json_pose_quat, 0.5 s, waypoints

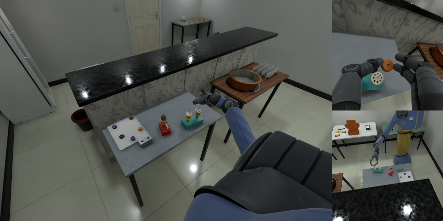R 678 -833 243, 71 -39 -59, -28 -92 27, 27, tips 0 -22 175, 15 29 178, -15 26 178. Base. Head -38 42. Camera 119 -62 955, 58 -46 -67, -62 -78 0
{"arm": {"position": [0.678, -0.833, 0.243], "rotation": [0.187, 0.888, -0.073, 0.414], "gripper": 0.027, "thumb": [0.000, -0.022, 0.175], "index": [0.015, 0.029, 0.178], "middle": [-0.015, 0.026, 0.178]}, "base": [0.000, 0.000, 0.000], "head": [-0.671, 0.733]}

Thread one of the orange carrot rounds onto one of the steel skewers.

{"arm": {"position": [0.665, -0.818, 0.226], "rotation": [0.186, 0.889, -0.073, 0.412], "gripper": 0.012, "thumb": [0.000, -0.018, 0.173], "index": [0.015, 0.028, 0.178], "middle": [-0.015, 0.020, 0.176]}}
